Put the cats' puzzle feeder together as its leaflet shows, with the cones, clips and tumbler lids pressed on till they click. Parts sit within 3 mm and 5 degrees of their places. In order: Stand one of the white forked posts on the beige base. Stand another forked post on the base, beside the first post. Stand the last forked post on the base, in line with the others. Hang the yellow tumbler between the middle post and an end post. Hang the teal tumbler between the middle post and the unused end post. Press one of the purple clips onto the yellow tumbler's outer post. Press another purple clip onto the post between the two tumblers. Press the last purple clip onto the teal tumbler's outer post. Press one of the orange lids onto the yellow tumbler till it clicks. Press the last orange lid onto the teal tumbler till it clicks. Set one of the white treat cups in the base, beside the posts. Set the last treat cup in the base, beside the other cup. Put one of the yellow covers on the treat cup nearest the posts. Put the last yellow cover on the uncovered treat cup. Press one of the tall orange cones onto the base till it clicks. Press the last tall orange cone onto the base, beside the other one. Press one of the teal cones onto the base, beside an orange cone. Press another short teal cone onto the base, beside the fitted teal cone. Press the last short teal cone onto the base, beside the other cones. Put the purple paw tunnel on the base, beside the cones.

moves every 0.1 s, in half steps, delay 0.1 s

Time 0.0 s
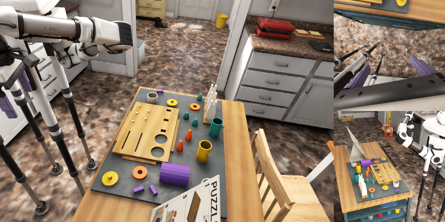C541 R395596363500600499518499402110e458567423

hold
B501498495
B502492483
B503484466
B504477451
B505473440
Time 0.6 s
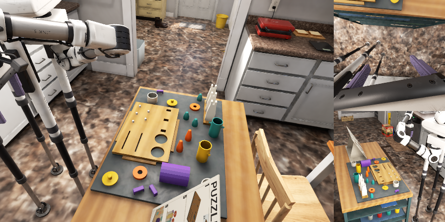C541 R391596354500600499512499401110e457567414

B506470435
B506470435
B505473441
B504478451
B503484465
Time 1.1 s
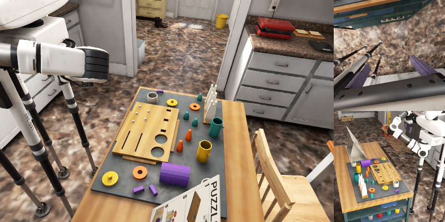C541 R371597328499600500489500401110e449567371

B502491481
hold
hold
hold
hold
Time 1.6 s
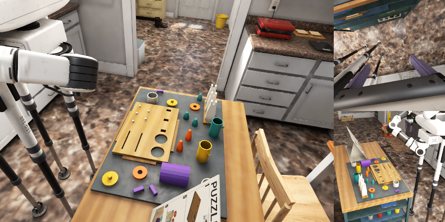C541 R366596324499600499484499401110e445567359

hold
hold
hold
R528504515500500500460
R557508531500500500460
R580512543500500500460
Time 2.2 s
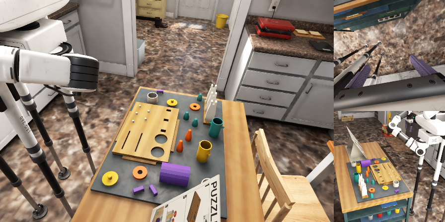C541 R366596324499600499484499401110e447567361

R588512549
R591514551501500499466
R592514550e572520581
R592512550e567512596
R591512551e560504609
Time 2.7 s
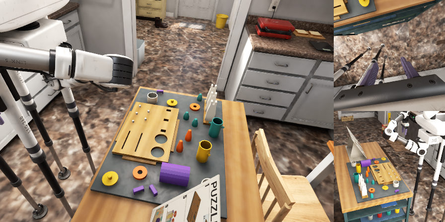C541 R391600337500600499484499401062e466574378

R591514551e553508613
R592514550e544508618
R592514550e534508622
R591512551e523502628
R591512551e511500630
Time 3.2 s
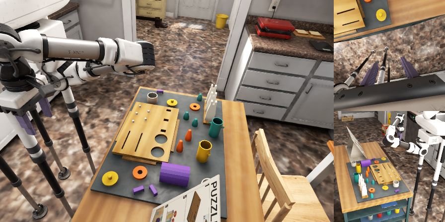C541 R413604349500600499484499401062e479576409

R592514550e502502626
R592514550501500501500e490502620
R591514549e482500617
R589514550e478506604
R591514551e474506594
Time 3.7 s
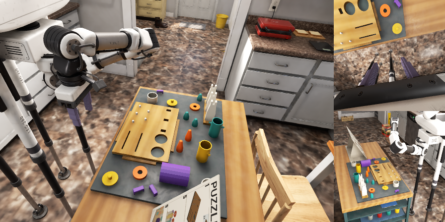C541 R438607363499600499484499401062e479577442

R592512550e468502588
R592514550e461492581
R591514549e467502567
R588512549e471504556
R581512544e471496545
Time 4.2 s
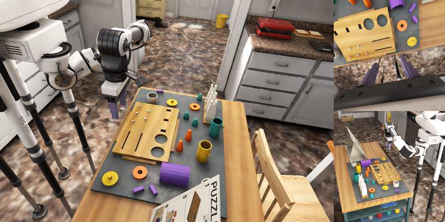C541 R463611376499600500484499401062e471578465

R569510537e478498532
R539506521
R513502507
hold
hold
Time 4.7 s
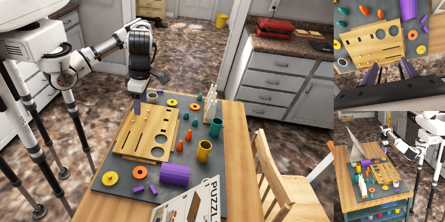C541 R479614385499600500484499401062e466579472

hold
R520482509500502500470
R541468519
R564480532500500500500e493500510
R581502541e483488517
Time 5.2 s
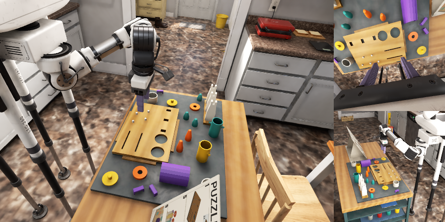C541 R483610387500600500483500402062e466578472

R591514546e485492517
R592516547e497506508
R591518549
R590520547
R591520546
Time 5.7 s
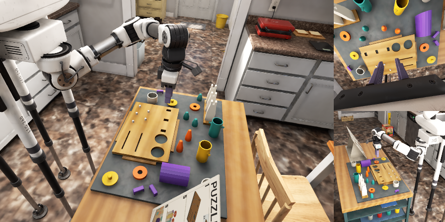C541 R507612399499600500483500401032e464579475

R591518546
R591518546
R592518544
R592520544
R591520546
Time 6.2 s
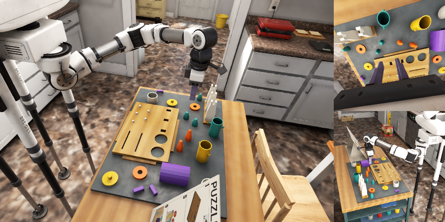C541 R529617410499600500483500401032e469584472

R590524544
R584530541
R564540530
R543546519
R521532508
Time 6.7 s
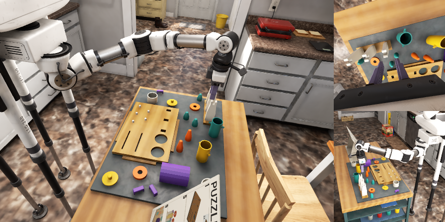C541 R552623422500600500483500401032e475588463

hold
hold
R500500500
R501502501
R503516500500498500500
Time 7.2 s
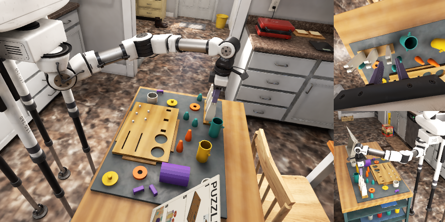C541 R556628424500600500483500401032e476590462

R506530500500496500500
R504536499
R501536499
R500534500
R500532500
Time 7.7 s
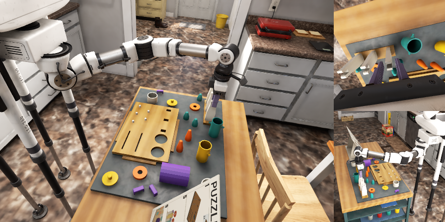C541 R557635424500600500485500401032e476593463

R500520500
R500506500
hold
hold
R500500500500500500468
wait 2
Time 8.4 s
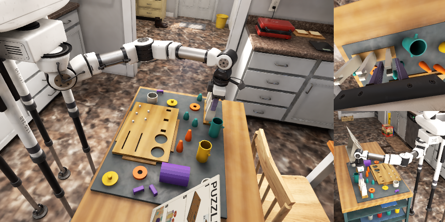C541 R557640424500600500485500401032e476595464

hold
hold
hold
R500496500
R500474500
R496450501
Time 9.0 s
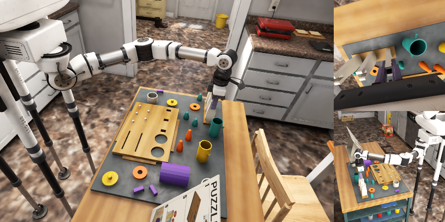C541 R557639424500600500485500401013e476595464

R473436506
R443440513
R416458519
R400476523
R393488525e429478582
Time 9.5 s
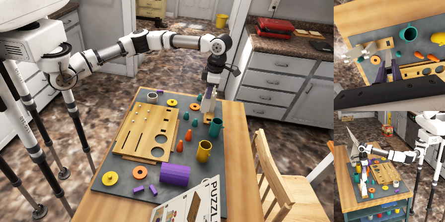C541 R546626426501600500485501401013e470588472

R392494523e426472573
R392502523500502503500e428484566
R398508520e431498561
R415520518e441510551
R435530513497500503500e454514539
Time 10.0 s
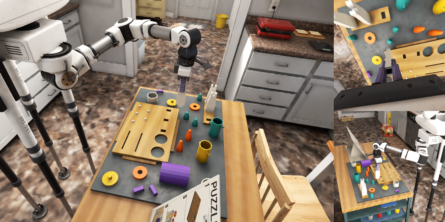C541 R518625433501600501484501401013e451584491

R460538508
R480538505
R493524501
hold
hold
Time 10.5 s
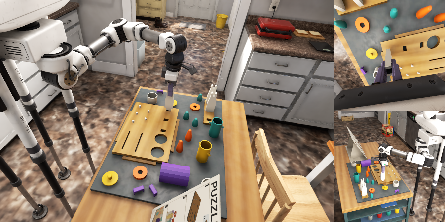C541 R508633435500600499484499401013e444588498

hold
R500502500
R501506501
R501510501
R501512501
R500512500
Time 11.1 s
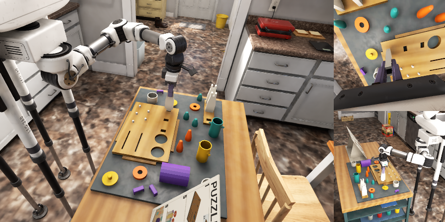C541 R508634435500600500484500401013e444589498

R500510500
R500510500
R500512500
R500512500
hold
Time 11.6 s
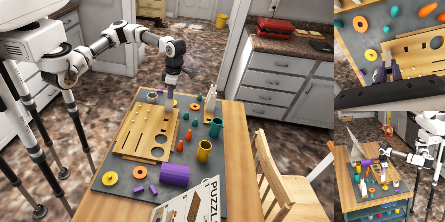C541 R508637435500600500484500401013e444590498

hold
R500500500
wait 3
R500500500500500500518
hold
hold
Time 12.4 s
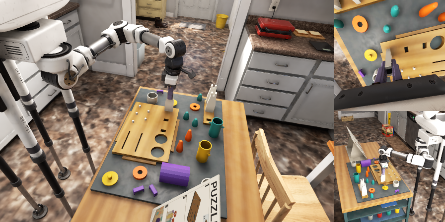C541 R508638435500600500484500401013e444591498

hold
hold
hold
R500498500
R500474500
R503444500
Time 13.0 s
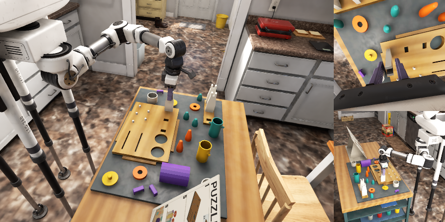C541 R508638435500600500484500401031e444591498

R518426502
R540426504
R565448507
R586472509
R597490509
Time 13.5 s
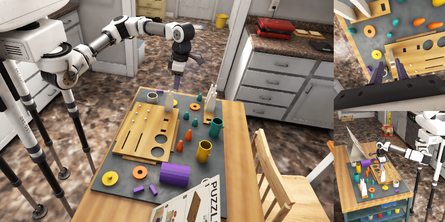C541 R514622435500600499484499401031e449583493

R599498511
R599504511
R600506512
R599512511502500496500
R595518509
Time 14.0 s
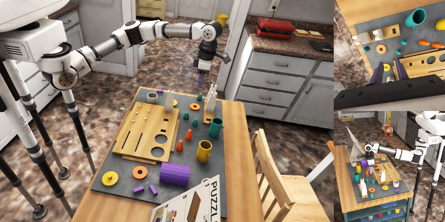C541 R542620438499600499484499401031e464584478

R575530509
R549540505
R525532503
R510514502
hold
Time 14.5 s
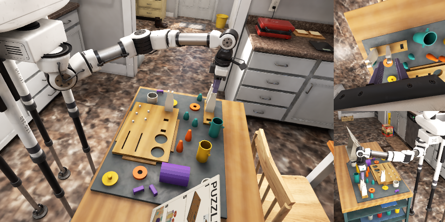C541 R559627440500600499484499401031e474588465

hold
R501516501
R501532501
R501542501
R501542501500502500500
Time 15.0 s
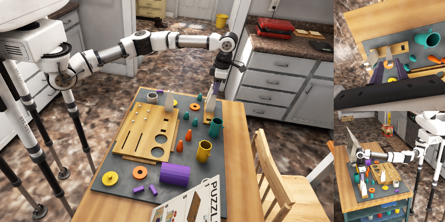C541 R560631440501600500484500401031e474590466

R500538500
R500532500
R500518500
hold
hold
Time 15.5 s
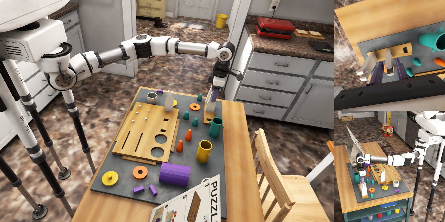C541 R560639440501600500483500401031e474594468

R500500500500500500468
hold
hold
hold
hold
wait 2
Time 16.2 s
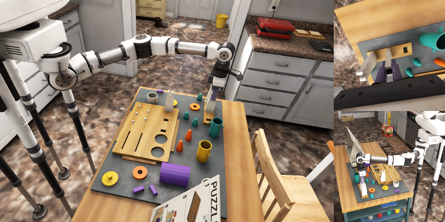C541 R560639440501600500483500401014e474594468

hold
R500496500
R500476500
R496452498
R476438490
R451440481
R426456469
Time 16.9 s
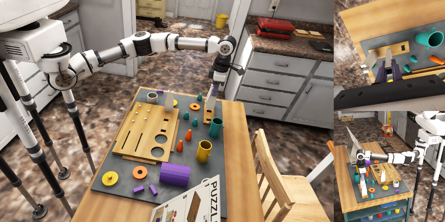C541 R558631439501600500483500401013e473590468

R410476461
R402490458
R400496460
R400498460
R402498458500498503500
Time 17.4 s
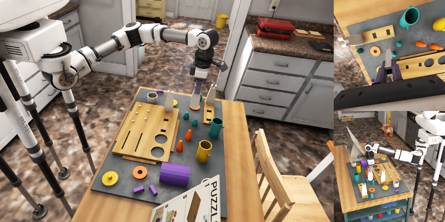C541 R535625430502600500483501401013e462585482

R403504457
R409510460
R426522469
R444530476
R465536484
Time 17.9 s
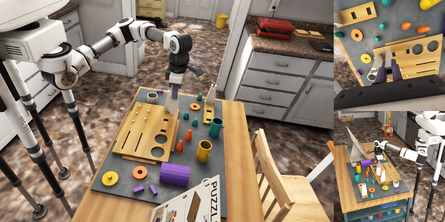C541 R512626420501600501484501401013e454584489

R483536491
R494524497
hold
hold
hold
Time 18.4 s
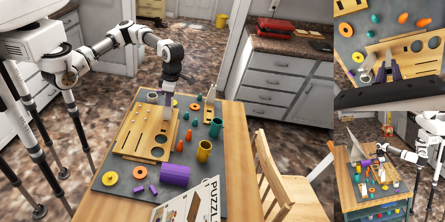C541 R506634418500600500484500401013e453587491

R500502500
R499504501
R499508501
R500510500e497498503
R500510500
R500510500
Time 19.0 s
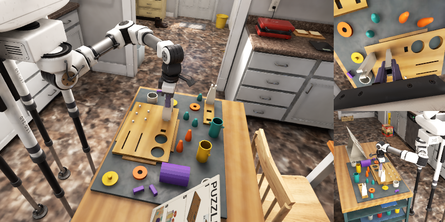C541 R506636418500600500484500401013e453588491

R500512500
R500512500
R499508499
hold
R500504500
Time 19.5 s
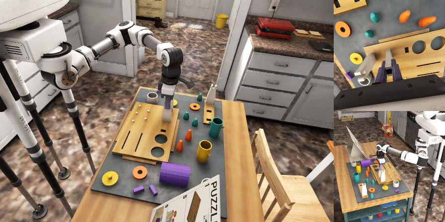C541 R506638418501600500484500401013e453588491

hold
hold
R500500500
hold
hold
hold
R500500500500500500518
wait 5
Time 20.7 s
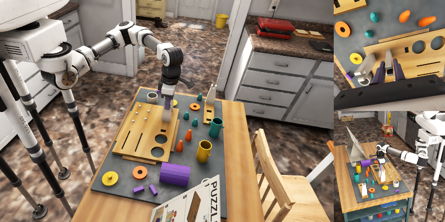C541 R506638418500600500484500401029e453588491

R500488500
R500456500
R501434501500494500500
R508436506501480499500
R518450513501464499500
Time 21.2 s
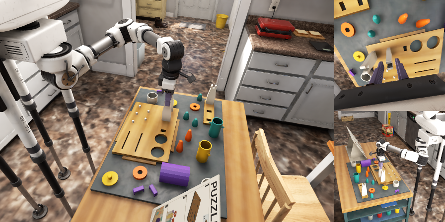C541 R506630418501600500486500401031e452585490

R529464522500450500500
R540474528500440500500
R543484531500438500500
R542492529499438499500
R542496529499438499500
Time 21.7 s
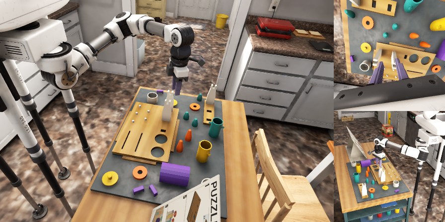C541 R513621423501600501526500403031e452577488

R540498528500436500500
R539498526500438500500
R536500526501438499500
R536502526501438499500
R535502525500438500500
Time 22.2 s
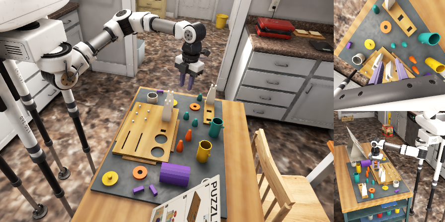C541 R525620431501600500579500438031e453575485

R535502525499438499500e506484486
R536502523500438497500e507490487
R535500525501438499500e517514492
R535502525500438500500e520522492
R535504525500438500500
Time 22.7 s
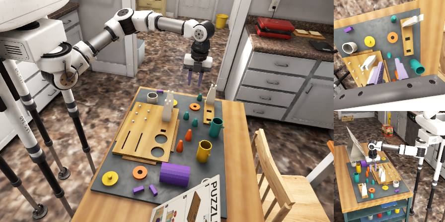C541 R533620437501600500599499486031e456574482

R536502523500438500500
R538500525500436500500
R536502526500436500500
R538502528501438499500
R539502526501438499500
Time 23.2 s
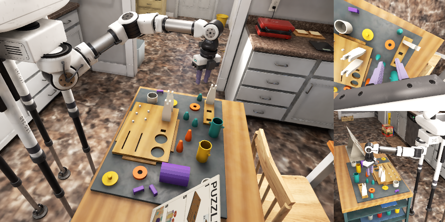C541 R544621444500600499587500549031e460575478

R540502528501438499500
R542506529500438500500
R543508531500440500500
R540512528501446499500
R535516525501454499500
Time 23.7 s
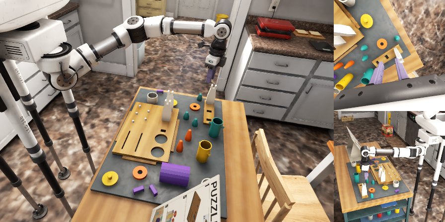C541 R555622452500600499546501589031e467577470

R526520519501464499500
R517526512500472500500
R510524504500482500500
R504514502
R500502500500498497500
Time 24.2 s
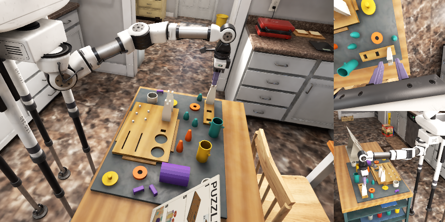C541 R561627456500600499516501599031e472582465

hold
R500498500500500500500
hold
R500502500
hold
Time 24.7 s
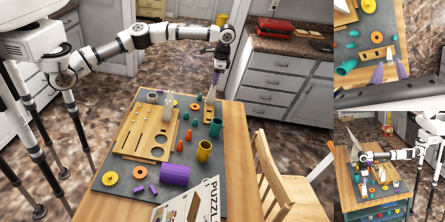C541 R561627456501600500515500599031e472582466

hold
hold
hold
R501516501500502500500
R504532502
R504540502500502500500
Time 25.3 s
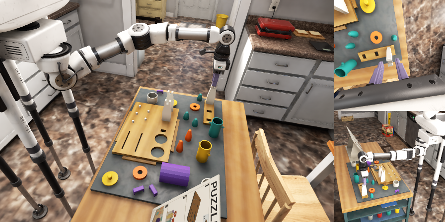C541 R561629456501600500516500599031e472582466

R501540499
R500536500
R500532500
R500520500
hold
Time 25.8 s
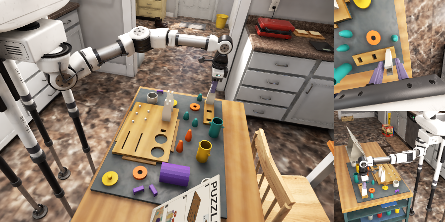C541 R562639457501600500517500599031e472586468

hold
hold
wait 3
R501500499
hold
hold
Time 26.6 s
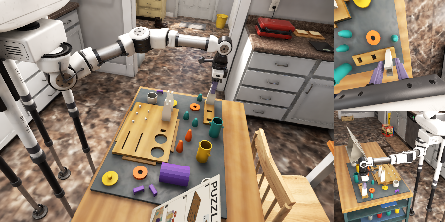C541 R562640456501600500517500599031e472587469

hold
R500500500500500500468
hold
hold
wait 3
R500486500
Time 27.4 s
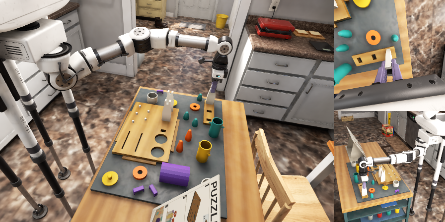C541 R562640456501600500517500599013e472587468

R500460500
R492440486
R478438460
R465450437
R454472420
